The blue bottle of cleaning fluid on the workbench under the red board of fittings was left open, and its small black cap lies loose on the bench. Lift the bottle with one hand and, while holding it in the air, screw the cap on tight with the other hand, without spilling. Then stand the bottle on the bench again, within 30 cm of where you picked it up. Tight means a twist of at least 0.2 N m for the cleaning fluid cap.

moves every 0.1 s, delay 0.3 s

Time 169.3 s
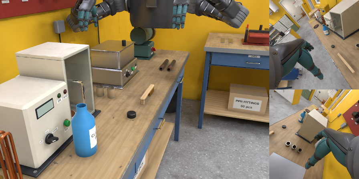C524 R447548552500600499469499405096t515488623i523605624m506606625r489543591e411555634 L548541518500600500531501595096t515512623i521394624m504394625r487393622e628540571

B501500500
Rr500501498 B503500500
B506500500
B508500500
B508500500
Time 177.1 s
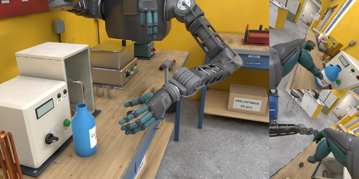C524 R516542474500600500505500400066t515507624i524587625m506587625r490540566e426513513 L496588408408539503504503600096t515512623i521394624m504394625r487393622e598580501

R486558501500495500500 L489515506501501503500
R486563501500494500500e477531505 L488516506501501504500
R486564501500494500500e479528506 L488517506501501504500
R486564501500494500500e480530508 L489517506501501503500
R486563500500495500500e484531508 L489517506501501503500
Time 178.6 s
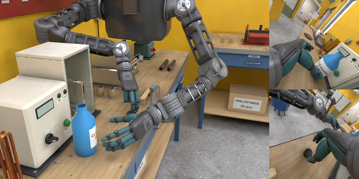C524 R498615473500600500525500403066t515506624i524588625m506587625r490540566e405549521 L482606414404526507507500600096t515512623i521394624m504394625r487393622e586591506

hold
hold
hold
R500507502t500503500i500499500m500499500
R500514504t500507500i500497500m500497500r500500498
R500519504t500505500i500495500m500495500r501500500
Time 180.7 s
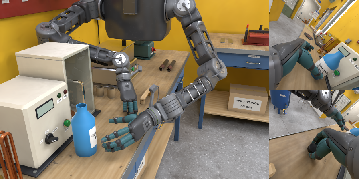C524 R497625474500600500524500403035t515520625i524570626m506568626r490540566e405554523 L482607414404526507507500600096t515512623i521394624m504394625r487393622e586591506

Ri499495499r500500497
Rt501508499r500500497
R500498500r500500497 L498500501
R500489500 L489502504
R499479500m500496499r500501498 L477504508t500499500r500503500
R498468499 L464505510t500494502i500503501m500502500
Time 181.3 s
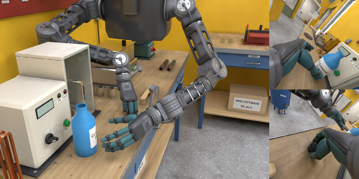C524 R497625474500600500524500403032t515522624i524570625m506569625r490540562e405554523 L482607414404526507507500600096t515512623i521394624m504394625r487393622e586591506

R499461499500498500500e494477497 L456504510501501500500t500498501i500502501r500502500
R500457499500489500500r500501498e490471499 L457502507m500502500
R500456499500478500500e483469504 L464501504t500495500i500505500m500505500r500505500
R498458500500468500500e480467508 L476501502i500504500m500505500
R498460500501461500500e481466509 L486500502i500502500m500505500r500505500
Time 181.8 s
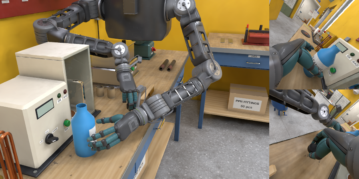C524 R497613474500600500525500403033t515521625i524570625m506569625r490541559e403548522 L468609417404526508508500600096t515509624i521396625m504395625r488396622e578593504

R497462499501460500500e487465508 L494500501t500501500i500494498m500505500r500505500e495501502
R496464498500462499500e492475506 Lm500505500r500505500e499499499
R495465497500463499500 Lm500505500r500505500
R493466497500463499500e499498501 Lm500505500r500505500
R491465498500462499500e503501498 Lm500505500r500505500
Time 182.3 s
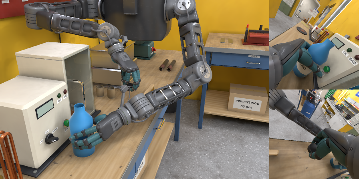C524 R496592474499600500573501432033t515521625i524570625m507569625r490542557e395531525 L457609418404526508508499600091t514508623i521401626m504402625r488402622e569594503

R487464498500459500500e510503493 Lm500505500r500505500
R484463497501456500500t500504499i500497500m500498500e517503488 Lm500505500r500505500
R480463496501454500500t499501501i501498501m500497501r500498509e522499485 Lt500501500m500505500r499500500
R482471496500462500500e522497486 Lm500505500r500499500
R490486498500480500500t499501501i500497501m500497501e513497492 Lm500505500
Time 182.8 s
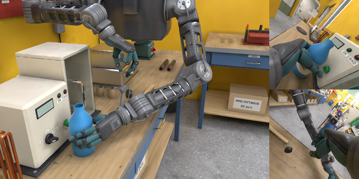C524 R491574472500600499600500492021t516529623i523565624m506565624r490542557e395528524 L457609418404526508508499600088t515508624i521400626m504410625r488410622e569593502

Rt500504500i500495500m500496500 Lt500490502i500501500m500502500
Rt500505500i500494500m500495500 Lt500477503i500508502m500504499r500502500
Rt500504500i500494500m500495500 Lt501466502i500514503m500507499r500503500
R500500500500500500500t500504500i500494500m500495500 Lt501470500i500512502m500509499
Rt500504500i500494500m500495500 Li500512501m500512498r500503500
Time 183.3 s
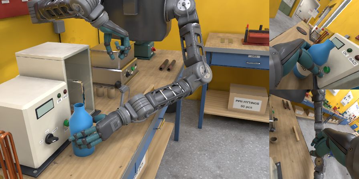C524 R485562471500600500591500541015t515531624i524561626m506561625r490540566e403528520 L457609418404526508508499600084t515507625i521401626m504415625r488410622e569594503

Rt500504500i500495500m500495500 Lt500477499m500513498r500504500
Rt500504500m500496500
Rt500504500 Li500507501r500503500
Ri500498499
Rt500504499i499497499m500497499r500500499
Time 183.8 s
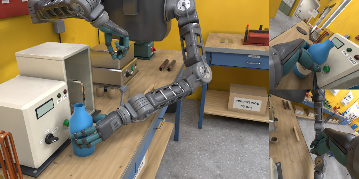C524 R485562471500600500591500541000t515538624i524553626m506553625r490540566e403528520 L457609418404526508508499600065t516492626i521411628m504415625r488412621e569594503

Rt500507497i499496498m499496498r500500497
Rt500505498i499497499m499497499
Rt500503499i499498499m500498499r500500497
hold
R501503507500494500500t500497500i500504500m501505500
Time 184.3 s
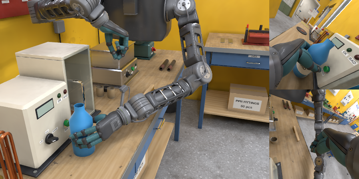C524 R485562471500600500591500541000t515541624i524550625m506550625r490540564e403528520 L457609418404526508508500600065t516493626i521410628m504415625r488412622e569594503

R503508517500486500500t500483501i503521503m501519502r500500502
R505513528500477500500t500474501i503532501m500529501r500500504
R506516535500471500500t500472500i501529500m499529500e504508497
R506518539500468500500t500482499i498516497
R505518539500468500500i498506498
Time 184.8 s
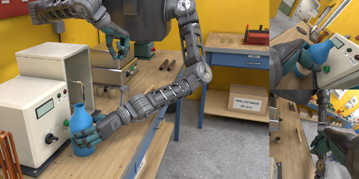C524 R486564475500600500585500553014t515532625i525562627m507561626r490540563e403529520 L457609418404526508508500600065t516493626i521410628m504415625r488412622e569594503

R505518539501468500500 Lt499479499r500502500
R504519539501468500500e510509495
R501520538500468500500e507509497
R497521537500468500500e505508498
R492523536500468500500e504498498
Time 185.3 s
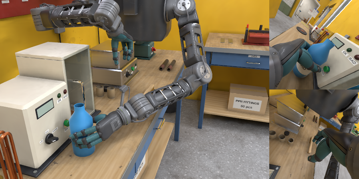C524 R488573496500600500543500590060t515509624i524584625m506585626r490540566e406534518 L457609418404526508508500600065t515493626i521410628m504416625r488412622e569594503

R488524534501468500500e501493499
R484524532500468500500e499492500
R482525530500468500500e500494500
R481525530500468500500e499490500
R480525529501468500500e501486499
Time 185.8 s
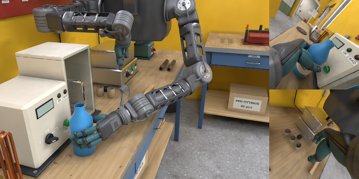C524 R484585514500600500487500599061t515509624i524584625m506585626r490540566e408535517 L457609418404526508508499600065t515493626i521410628m504416625r488412622e569594503

R480526529501468500500e501492500
R480526527500468500500e500501500
R479528526500470500500e499509501
R478530523500473500500e497510502
R480527519500482500500e498500501
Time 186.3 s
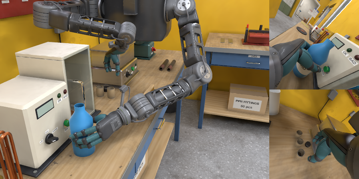C524 R473599529500600500434500575061t515509624i524584625m506585626r490540566e408531517 L457609418404526508508499600065t515493626i521410628m504416625r488412622e569594503

R484522514e500491500
R489515508e500492500
R493509505e499498501
R496505503e496502502
hold
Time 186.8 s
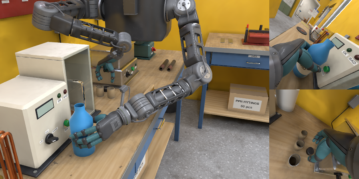C524 R463612539500600500413500550061t515509624i524584625m506585626r490540566e407532518 L457609418404526508508499600065t515493626i521410628m504416625r488412622e569594503

R499501500
hold
R500500500
hold
hold
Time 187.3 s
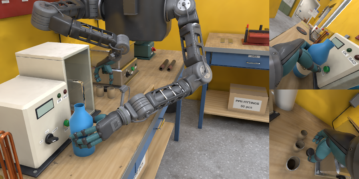C524 R462614539500600500414500550061t515509624i524584625m506585626r490540566e406532518 L457609418404526508508499600065t515493626i521410628m504416625r488412622e569594503

R501507503
R501514506t500501500i500499500m500499499 Lt498479499i500507501
R501519507
R501520505t500502500
R501518503t500506500i499497500m500498500r500500499
R500515502t500505500i500495500m500496500r500500501
R500510501t500505500i500494500m500496500
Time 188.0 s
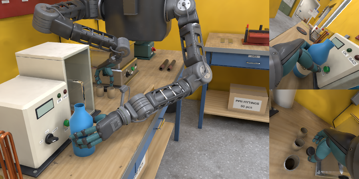C524 R462619541500600500414500550059t515509624i524584625m506584625r490540566e407535518 L457609418404526508508499600066t515493626i521408628m504416625r488412622e569594503

R500505501t500504500i500495500m500495500r500500501
R500502500t500504500i500495500m500496500
Rt500504500i500496500m500496500
Rt500503500i500496500m500496500
Rt500504500i500496500m500496500
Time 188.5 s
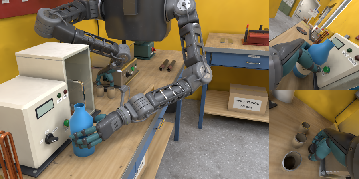C524 R462626542500600500414500550048t515516624i524578625m506579625r490540567e409540517 L457609418404526508508499600066t515493626i521408628m504416625r488412622e569594503

Rt500504500i500496500m500496500
Rt500504500i500496500m500496500
Rt500504500i500496500m500496500
Rt500501500i500499500m500496500
Rt500499500i500501500m500499500
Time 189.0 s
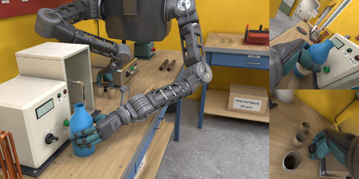C524 R462626542500600500414500550037t515520624i524571625m506573625r490540567e409540517 L457609418404526508508499600066t515493626i521408628m504416625r488412622e569594503

Rt500505499i500499500r500500499
Rt501509498i499497499m500498499r500500497
hold
R500498500i499496499m500497499r500500497
R500489498t500506499r500500497
R500478495r500500497 Lt500479499i499508501m500511499
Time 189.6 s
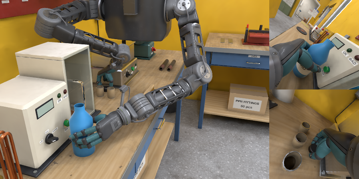C524 R462626542500600500414500550033t515522624i524570625m506571625r490540565e409540517 L457609418404526508508499600066t515493626i521408628m504416625r488412622e569594503

R500468490r500500497
R501461485
R501459480500502500500r500501498e495472503
R501461476500504500500
R503464472500508500500
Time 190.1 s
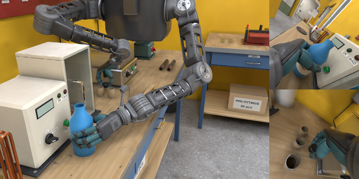C524 R463618540500600500414500550033t515522624i523569625m506571625r490540561e407535518 L457609418404526508508499600065t515493626i520409628m504416626r487412622e569594503

R505467470500510500500r500501499e500475503 L501499499
R508469467500511501500e508470500 L505491499
R510471465500510500500e510475499 L511482500
R512474464500510500500e511486497 L520476509
R511476462500511500500e512491496 L526479521500499500500
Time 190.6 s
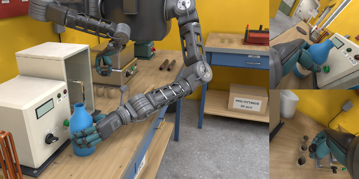C524 R464598527500600500419500559033t515522624i523569625m506571625r490541558e404522520 L457609419404526508508499600065t515493626i520409628m504416626r487412622e569594503

R511476463500511500500 L525486535500498500500
R511476464500510500500 L521488541500497501500
R511476463500510500500 L518490543500497501500
R512476462499511500500 L517490543500497500500
R512476462499511500500e521492494 L517491543500498500500t503479500m501512498
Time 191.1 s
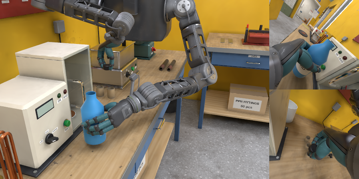C524 R471584509500600501432500573033t515522624i523569625m506571625r490542558e410513518 L467601427404527507507499600065t513493626i519409628m504416626r487412622e578599512

R511476463499510501500e523492494 L517491544500498501500
R511476463500510501500e525494494 L517491543500498501500
R512476463500511500500e529492494 L516491542500498500500
R511476462499511500500e535483497 L514492537500498500500
R510476463499510500500e543475500 L512493529500498500500
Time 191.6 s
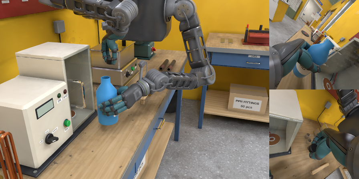C524 R477571490500600500447500585033t515522624i523569625m506571625r490542558e420511515 L475597449403526501501499600066t514493626i519409628m504416626r487412622e584607536

R509480470499508500500e542476503 L508495520
R507486477499506500500e536482505 L505496513
R503493487e522490503 L503498507500500500500
R500497495499501500500e508495502 L501499504
hold
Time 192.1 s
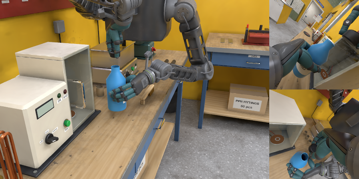C524 R483559472500600501463499593033t515522624i523569625m506571625r490542558e439502515 L482593467404526497497499600066t514493626i519409628m504416626r487412622e588607555

hold
hold
hold
R500500500
hold
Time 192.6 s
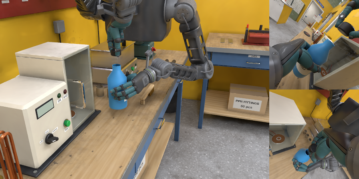C524 R484557469500600500466500594033t515522624i523569625m506571625r490542558e445499516 L482593469404526497497499600066t514493626i519409628m504416626r487412622e589607557

hold
R500506500t501513498i500493499m500492498e497506497 Li501506501r500502501
R500513500t502524494i499488498m500488496e493513495
R500517500t503530490i499485496m500485494r500501499e492517493
R500517500e493516494 Lr500505500
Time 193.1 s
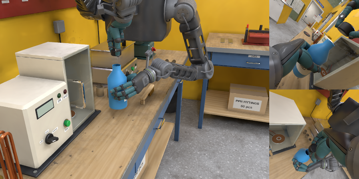C524 R484557469500600500466500594033t515522624i523569625m506571625r490542558e445499516 L482593469403526497497499600066t514493626i519409628m504416626r487412622e589607557

R500514500t503531490i498485495m499484494r500501498e495513495
R500511500t503530490e495511497
R500506500e496508498 Lt503478499m500511498r500502500
R500504499500502500500e497508498
R500502499500511500500e492511498
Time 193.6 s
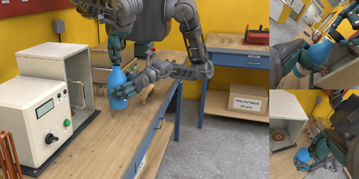C524 R484565469500600500466500594030t515524624i525568625m506570625r490543557e441507513 L482593469403526497497499600066t514493626i520407628m504416626r487413622e589607557

R500502500500523500500e484516497 L500498500
R500501500500537500500e471526498
R500501500500548500500e460529501
R499502499500554500500
R500501499500556500500
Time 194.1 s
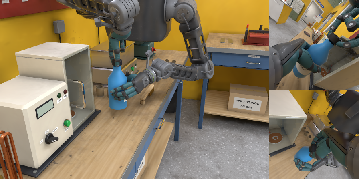C524 R484567469500600500481500598029t514524624i524566625m505569625r490543556e437512512 L483593469403526497497499600066t514493626i520408628m504416626r487413622e589607557

R500501500500556500500e448498518
R500502500500556500500
R499502499500556500500e451490526
R500502499500556500500
R500501499499555500500e464476530
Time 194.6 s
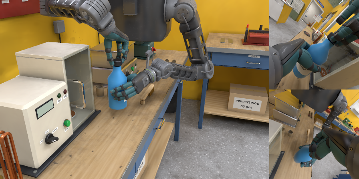C524 R484567469500600500566500575029t514524624i524566625m505569625r490543556e415520515 L482593469403526498497499600066t515492626i519407628m503416626r487413622e589607557

R500502499499554500500e476464529 Lt501480499i501509501
R499501500500550499500
R499501500500545499500e502451522
R500501500500540500500 Lt500478498i501509500m501515498r500505500
R500501500500537501500e533437517
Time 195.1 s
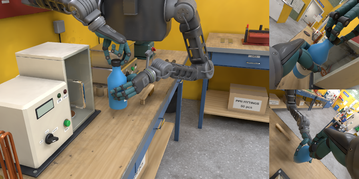C524 R484567469499600500599501488029t514524624i524566625m505569625r490543556e395509528 L482593469403526498497498600066t516492626i519407628m503416626r487413622e589607557

R500501500500536500500
R500501500500536500500
R500501500500536500500e581442522
R499500499500537500500 Lt503477498m502515497
R499500499500540500500e566475515
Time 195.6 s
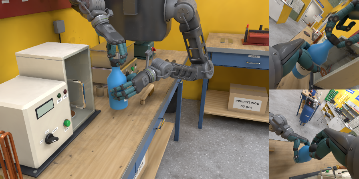C524 R484567469500600500567500426029t514524624i524566625m505569625r490543556e405480539 L482593469403526498497499600062t514492626i520413628m503416626r487413622e589607557

R499501499500546501500t505531490i498487497m500484494e535495500
R500501499500552501500e512510484
R501500499500555500500e502520472
R501500500500553500500e497528464
R501501501500547500500e495533462
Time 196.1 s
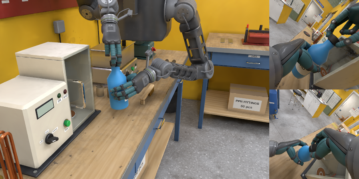C524 R484567469500600500504500400029t514524624i524566625m505569625r490543556e438462548 L482593469404526497497499600062t513492625i521413628m503416626r487413622e589607557

R500501501500541500500e494535465
R500501501501535500500i497485495m500483493e496533470 Lt505477498i500504500
R500501501501530500500e498531475
R500501500501525500500e498529479
R500501501501522500500e497528481
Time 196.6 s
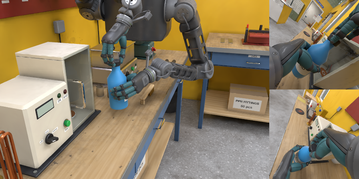C524 R484567469500600499426499433029t515525624i525567625m506570625r490543556e437475532 L482593469404526497497499600062t513492625i521413628m504416626r487413622e589607557

R500500501501521500500e497528483
R500501500500519500500t511530490i497488496e497527485 Lt507476498i499503500m500514497
R500501500500514500500e498521489
R500500501500510500500
R500500501501508500500t514530489m498481492e500510495 Lt509476498
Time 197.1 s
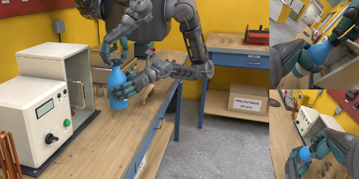C524 R484567469500600500404500471028t510525624i524565625m507571625r490543556e436490521 L482593469403526498498500600062t512492625i521414627m504416626r487413622e589607557

R500500500501508500500e499513494
R500500500500499500500e500498501 L500499500500500500500
Rt514531489
Lt506473496i500508499m501518496r500505499
hold
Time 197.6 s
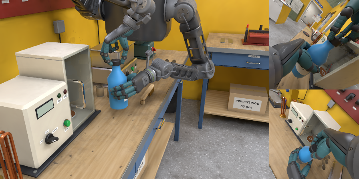C524 R484567469500600500401500489028t510525624i524565625m506570625r490543556e435498517 L482593469403526498498500600062t513492625i520415627m504416626r487413622e590607557

Lt503474496i500509499m501519496r501506499
Rt506530490i498485496m500484494 Lt501477497r501507500
R499500499500503501500
R499500499500506501500e500509496
R499500500500508501500 Lt500477497m501516496r501507499
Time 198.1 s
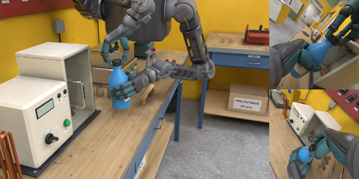C524 R484567469500600500401500485029t518524624i524567625m505569625r490543556e435496518 L482593469403526499499500600054t518487624i520417626m504419626r487415622e590606556

R499500500500508500500e499511495
R499500500500508501500
R499501499500508501500e500511496 Lt499476497
R499500499500506501500
R499500500500504500500
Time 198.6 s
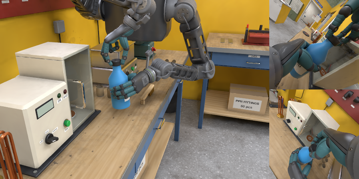C524 R484567469500600500400500493029t516524624i524566625m506569625r490543556e435499517 L482593469403525499499500600054t517488624i520418626m504420626r487416622e590606556

R500499500500499500500 L500499500500500500500
hold
R500500499
hold
hold
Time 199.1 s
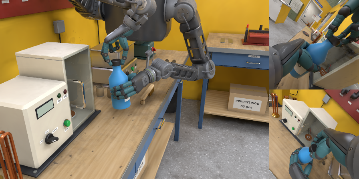C524 R484567469500600500400500500029t514524624i524566625m506570625r490543556e435502515 L482593469403525499499500600054t516488624i520418626m504420626r487415622e591606556

Rt505518496i498492498m500490496 Lt499477497
Rt501502500i500499500m500499500
Rt500498500i500502500m500502500
Rt501497500i500504500m500504500
Rt501493500i500510500m500508500r500499502
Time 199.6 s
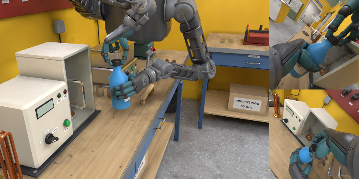C524 R484567469500600500400500499029t514523624i524566625m506570625r490543556e435502515 L482593469403525500499500600054t516488624i520418626m504420626r487415622e591606556

Rt501494500m500507500r500499505
Rt501497500i499505500m500502500r500499505
Rr500499505 Lt498477497i501506500m501516495
R501497500t500494500i499507500m500505500r500499505
R501492500t500494500r500499504
